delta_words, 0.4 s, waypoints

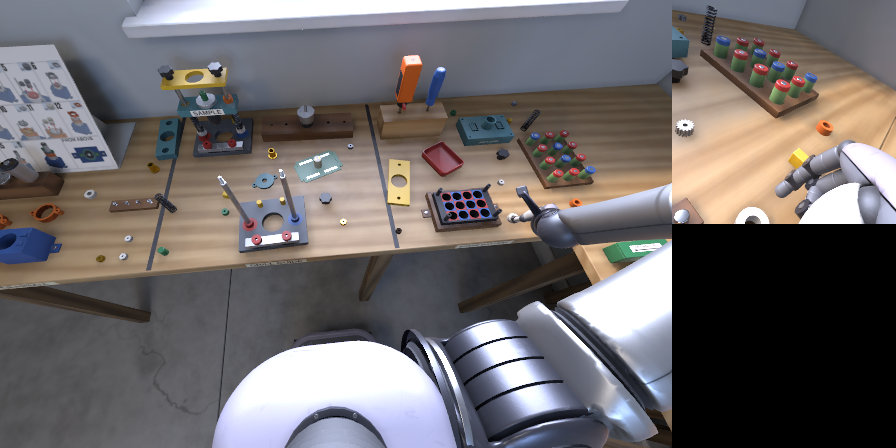R 470 586 321, -14 91 38, 94 0 35, 26, tips 13 13 104, 13 65 105, 5 37 63, -8 34 55. Base. Head -6 63. Camera 616, 0 89 45, 100 0 0

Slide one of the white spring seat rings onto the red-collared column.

R left 4 down 17 away 7 tipaway 0 open 1t500500500i500500500m500500499r500501500 B500500500 E500499
